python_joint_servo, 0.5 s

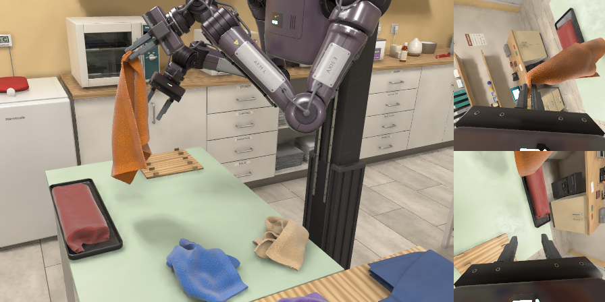R joints -19 4 22 126 -53 -65 -40, 437 -290 1060, 58 0 -82, 80 -18 57, 50. L joints 27 4 -35 117 -16 -81 -67, 554 -45 1296, 78 -31 -55, -42 40 -82, 6. Torso joints 941. Base. Camera 841 1041 1482, -42 -82 -38, -89 45 2
right.servo_j([-0.338, 0.066, 0.382, 2.202, -0.919, -1.128, -0.693])
right.gripper.move(0.050)
left.servo_j([0.463, 0.073, -0.615, 2.049, -0.271, -1.420, -1.170])
left.gripper.move(0.006)
torso.move(0.941)
base.move(0.000, 0.000, 0.000)

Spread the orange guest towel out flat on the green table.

right.servo_j([-0.336, 0.067, 0.382, 2.200, -0.918, -1.129, -0.693])
left.servo_j([0.485, 0.028, -0.539, 1.958, -0.308, -1.368, -1.215])
base.move(-0.031, -0.007, 0.001)
